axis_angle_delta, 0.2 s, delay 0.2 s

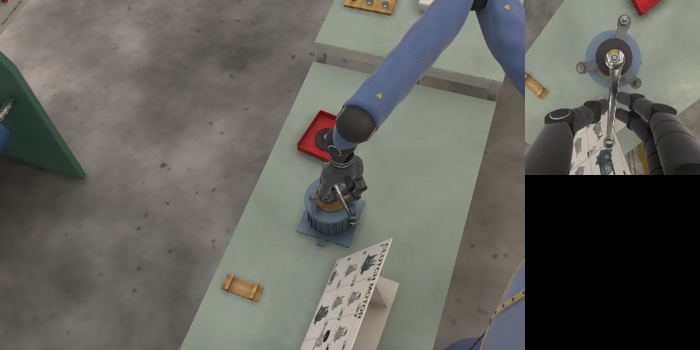R 649 -46 246, 0 0 -100, -60 -80 0, 8, tips 0 -16 176, 15 15 178, -15 14 178. Base. Camera 239 701 1700, 37 -40 -84, -83 -54 -11

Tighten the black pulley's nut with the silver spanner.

position: 0.4 0.4 0.0; rotation: 0.02 0.02 -1.00 3.8; gripper: 0.0; thumb: 0.0 1.2 -0.5; index: 0.0 -1.1 -0.4; middle: 0.0 -1.0 -0.4
base: 0.0 0.0 0.0
